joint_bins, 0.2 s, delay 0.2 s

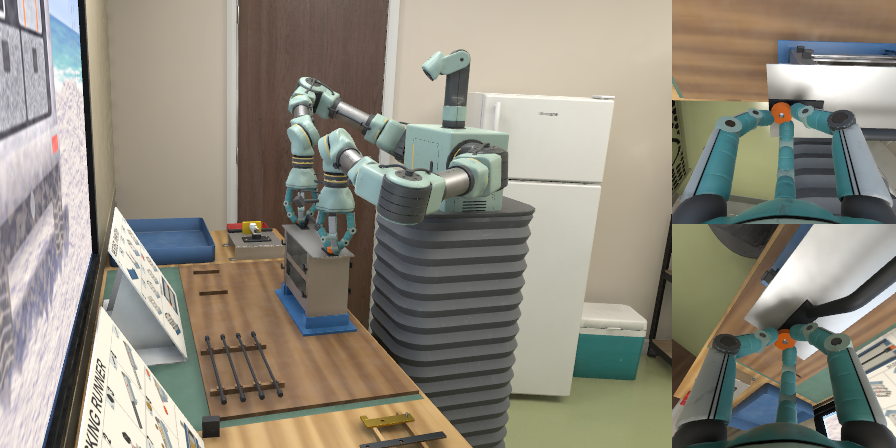R joints 120 32 -121 122 127 -78 89, 410 -143 230, 0 0 -100, 98 21 0, 18, tips 0 -16 146, 17 6 147, -9 14 146. L joints 84 38 -74 124 139 -128 -106, 401 150 229, -1 0 -100, 54 -84 0, 15, tips 0 17 146, 8 -17 145, -11 -3 144. Torso joints 453. Base. Camera 814 1435 611, -30 -92 -23, -95 30 4

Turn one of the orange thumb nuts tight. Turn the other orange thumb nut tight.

128 128 128 128 128 128 130 2 128 128 128 128 129 128 127 126 127 129 128 127 128 128 128 127 0 128 127 127 127 128 128 126 129 130 128 128 128 128
